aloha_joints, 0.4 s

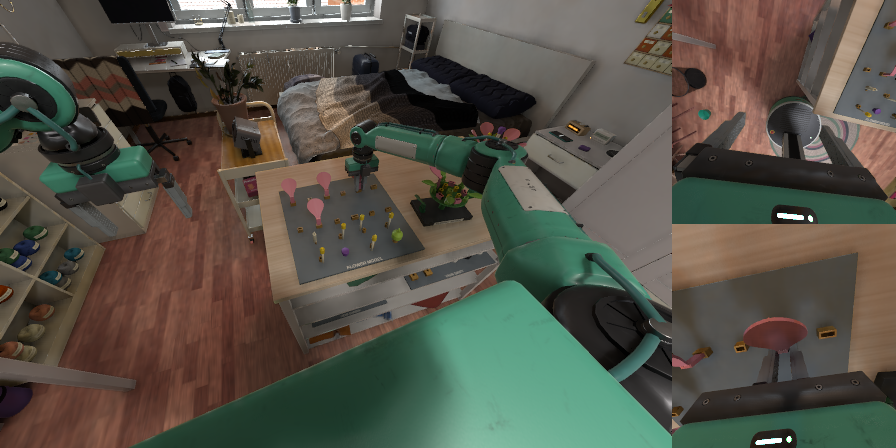R joints 79 40 -89 65 86 -83 29, 722 -350 879, -5 0 -100, -7 -100 0, 16. L joints 103 46 -84 115 -75 100 -108, 502 192 1143, 0 0 -100, 0 -100 0, 110. Torso joints 654. Base. Camera 138 -19 1443, 60 -24 -76, -36 -93 1
[1.803, 0.796, -1.459, 2.013, -1.312, 1.752, -1.892, 1.00, 1.372, 0.703, -1.553, 1.134, 1.502, -1.441, 0.500, 0.15, 0.654, 0.000, 0.000, 0.000]

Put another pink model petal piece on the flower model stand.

[1.803, 0.796, -1.459, 2.013, -1.312, 1.752, -1.893, 1.00, 1.375, 0.701, -1.553, 1.133, 1.502, -1.446, 0.502, 0.08, 0.654, 0.000, 0.000, 0.000]
